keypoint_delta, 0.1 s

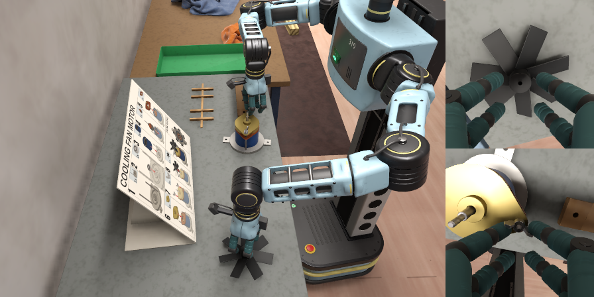R 82 760 957, 0 100 0, -25 0 97, 16, tips 18 -16 131, 19 16 131, -19 13 130, -19 -13 130. L 34 803 471, 0 100 0, 34 0 94, 32, tips 19 24 131, 19 -24 131, -19 -24 131, -19 24 131. Base. Camera 866, -2 70 71, 100 3 0

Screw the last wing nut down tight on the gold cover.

R501500494491501515511501487t501504499i500493498m500496499r500504499 L500500500t500500499i500500500m500500500r500500500 B500500500
